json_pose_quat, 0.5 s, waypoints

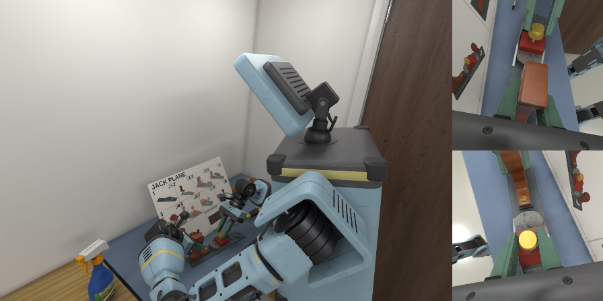R 324 -86 72, 25 51 -82, 90 -44 0, 26. L 378 18 68, -35 -69 -64, -89 45 0, 22. Base. Camera 20 701 760, 34 -87 -36, -92 -38 6
{"right": {"position": [0.324, -0.086, 0.072], "rotation": [0.154, -0.811, -0.505, -0.253], "gripper": 0.026}, "left": {"position": [0.378, 0.018, 0.068], "rotation": [0.363, 0.475, -0.771, 0.222], "gripper": 0.022}, "base": [0.000, 0.000, 0.000]}

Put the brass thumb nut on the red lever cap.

{"right": {"position": [0.325, -0.087, 0.061], "rotation": [0.160, -0.811, -0.503, -0.252], "gripper": 0.018}, "left": {"position": [0.378, 0.018, 0.070], "rotation": [0.363, 0.475, -0.770, 0.223], "gripper": 0.016}}
